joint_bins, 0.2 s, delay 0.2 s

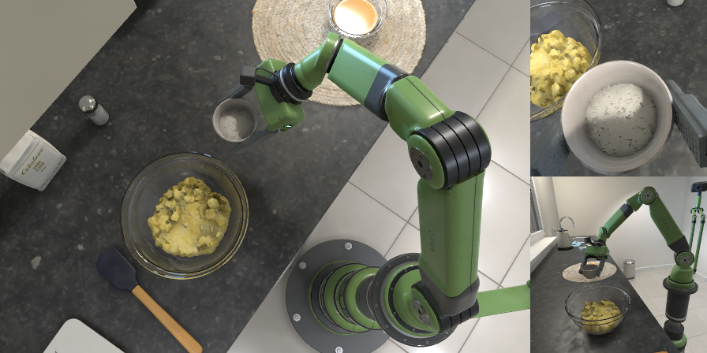R joints -17 28 104 41 68 41, 353 289 128, -12 73 -68, 99 16 0, 80. Camera 50 273 966, 23 -3 -97, -16 -99 0

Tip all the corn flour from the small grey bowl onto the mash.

120 113 117 114 143 149 164
